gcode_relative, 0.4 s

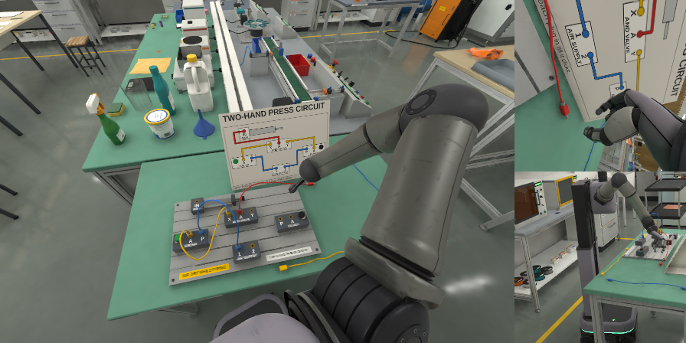R 422 -425 90, -16 -50 -85, 96 -28 -1, 16, tips 13 20 105, 13 59 105, 6 36 62, -9 34 55. Base. Camera 119 -35 669, 56 -27 -79, -44 -90 0

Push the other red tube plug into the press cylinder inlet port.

G91 G1 X0.3 Y-0.7 Z-1.9 A-0.6 B-0.2 C-0.1 S15.5
